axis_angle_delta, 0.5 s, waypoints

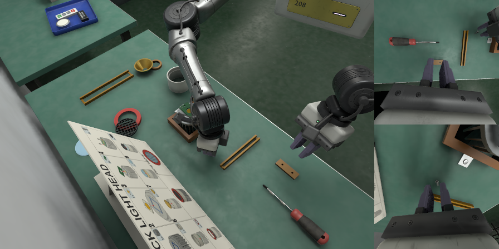R 621 -77 869, 0 0 -100, -96 -29 0, 17. L 565 141 998, 38 -18 -91, -42 -91 0, 17. Base. Camera 940 120 1537, -43 -37 -82, -57 82 -7

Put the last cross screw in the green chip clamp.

right position: 0.3 -1.8 -3.6; rotation: 0.02 -0.04 -1.00 1.5
left position: 0.0 0.0 0.0; rotation: 0.90 -0.42 0.07 0.1
base: 0.0 0.0 0.0
